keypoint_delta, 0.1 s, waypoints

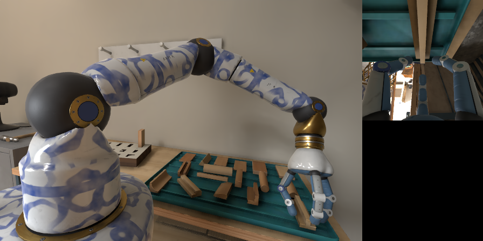R 301 266 376, -14 91 -38, 65 -20 -73, 48, tips 0 -32 146, 27 16 146, -27 16 146. Base. Camera 314, 0 15 99, 100 -3 0

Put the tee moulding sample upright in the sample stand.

R500518500506498494496502506t500504500i496498500m504498500 B500499499
